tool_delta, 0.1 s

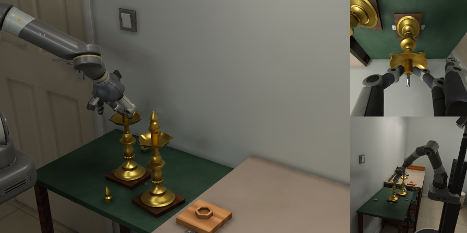R -202 737 1672, 32 86 40, -75 -3 66, 17, tips 0 -22 175, 30 102 174, 0 18 178, -30 97 176. Base. Camera 1002, -1 41 91, 100 3 0

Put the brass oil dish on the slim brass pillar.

R499500499500500500501t500498500m500502500r500500500 B500500500
